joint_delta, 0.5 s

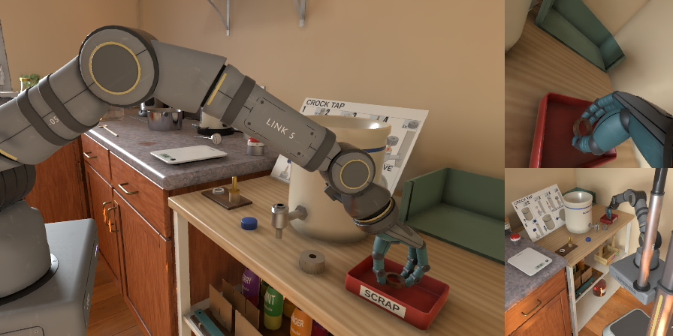R joints 23 48 5 72 -6 23 2, 639 -186 893, 0 -1 -100, 95 -30 1, 26, tips 13 19 104, 20 58 105, 5 58 106. Torso joints 535. Base. Camera 257 -519 1203, 35 89 -28, 93 -35 3

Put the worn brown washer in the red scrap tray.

R499520497503499477500485t500509498i499495499m500494498 B500500500
